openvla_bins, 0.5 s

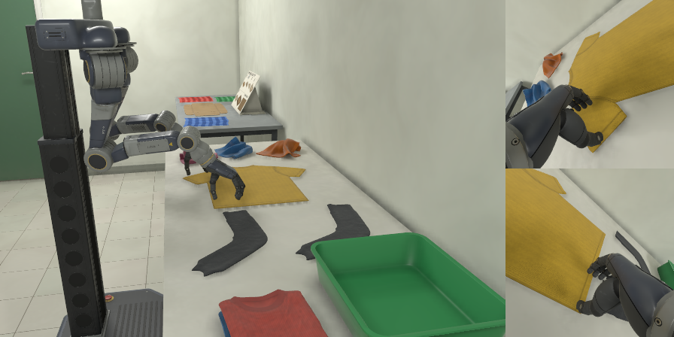R -91 90 1469, 1 95 31, 98 -6 16, 60, tips 15 10 125, 21 84 126, 4 84 125, -12 85 122, -28 87 109. L -220 8 1727, 1 95 31, -89 15 -43, 60, tips 15 -10 125, 21 -84 126, 4 -85 125, -12 -85 122, -27 -83 111. Base. Camera 1377, -1 -95 -31

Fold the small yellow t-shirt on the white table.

128 134 130 128 128 128 159 128 128 128 128 128 128 128 128 128 128 128 128 128 128 128 128 131 129 128 128 128 159 128 128 128 128 128 128 128 128 128 128 128 128 128 128 128 128 128 128
